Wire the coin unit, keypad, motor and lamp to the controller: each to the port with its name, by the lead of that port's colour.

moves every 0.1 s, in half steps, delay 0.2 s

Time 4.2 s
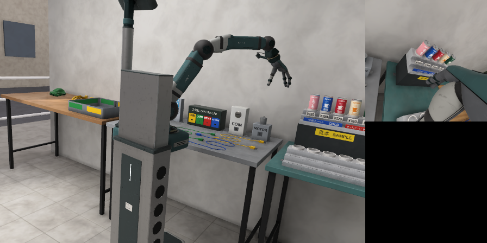C513 R635521636500600499595500530096t515488623i521606624m504606625e525486598

hold
Rm500498500
Ri498500500m500481499
Ri496500500m500456485
Ri495500500m501444462
Rm502457456
Ri498500500m502481467
Rm501495486
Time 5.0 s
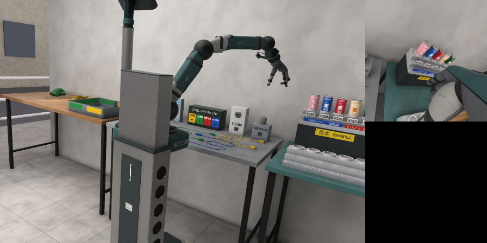C513 R635521636500600499595500530081t515488623i518606624m504563611e525486598

Rm501498493
Rm500500495
R500498500
Re503510500
Re504520502
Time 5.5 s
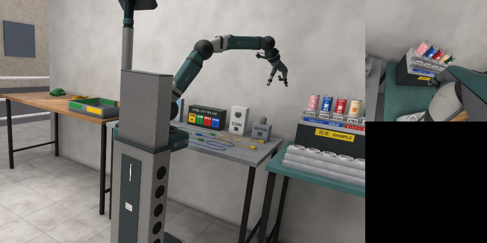C513 R635521636500600499595500530072t515488623i516605624m506543575e525486598

Re507530503
R500498500e510536503
Re512544503
Re513548505
Re516552506
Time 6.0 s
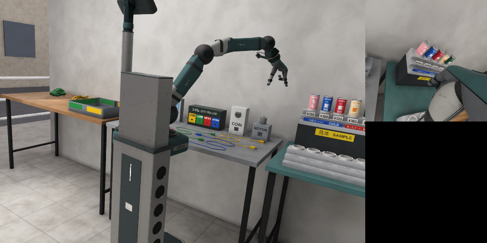C513 R635521635500600499595500530072t515488623i516605624m506544574e526491598

Re519552506
R500500500e519552506
Re519548506
R500502500e518540504
Re513530505
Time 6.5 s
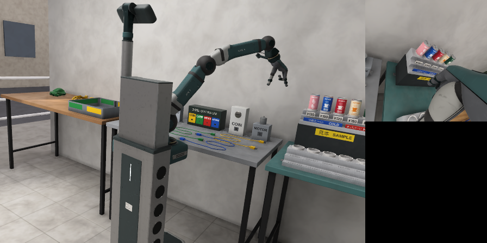C513 R635521635500600499595500530072t515488623i516605624m506544574e530504599

hold
hold
hold
hold
R487514524497488495500t500503501i499497501
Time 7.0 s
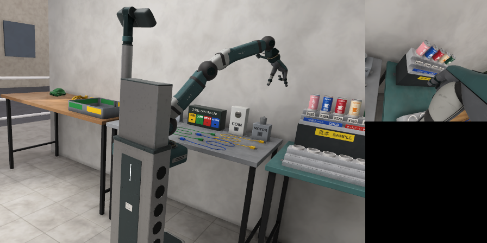C513 R635521636500600499595500530072t515488623i516605624m506544574e533510600

R470532548492474489500t500512501i499489501
R444554572484458482500t500511501i500489501
R421572581483448476500t500513500i500487500
R401584575481446474500t500511500i500488500
R392588562483450476500t500512500i500487500
